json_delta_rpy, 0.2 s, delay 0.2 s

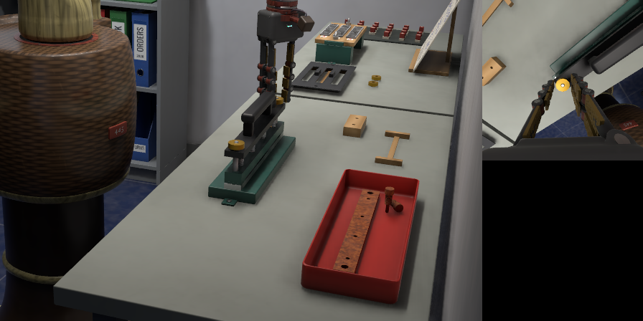R 512 150 118, 1 0 -100, -39 -92 -1, 37. Base. Camera 1203 -1258 574, -45 82 -36, 87 49 5

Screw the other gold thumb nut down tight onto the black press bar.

{"arm": {"position": {"x": 0.0, "y": -0.2, "z": -0.7}, "rotation": {"roll": -0.1, "pitch": 0.1, "yaw": -5.6}, "grip": 0.14}}
